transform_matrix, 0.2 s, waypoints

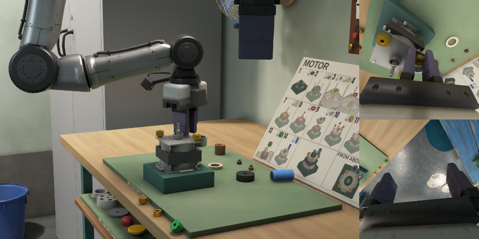R 419 -300 361, 0 0 -100, 0 -100 0, 94. L 283 238 129, 0 0 -100, 57 82 0, 16. Base. Camera 400 -1014 418, -10 97 -21, 99 10 0
right matrix: 1.000 -0.001 0.000 0.419 -0.001 -1.000 0.000 -0.300 0.000 0.000 -1.000 0.361; gripper: 0.094
left matrix: -0.818 0.575 0.000 0.283 0.575 0.818 -0.001 0.238 0.000 -0.001 -1.000 0.129; gripper: 0.016
base: 0.000 0.000 0.000

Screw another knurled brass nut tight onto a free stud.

right matrix: 1.000 -0.001 0.001 0.419 -0.001 -1.000 0.000 -0.300 0.001 0.000 -1.000 0.361
left matrix: -0.614 0.789 -0.001 0.284 0.789 0.614 -0.001 0.238 0.000 -0.001 -1.000 0.129; gripper: 0.009
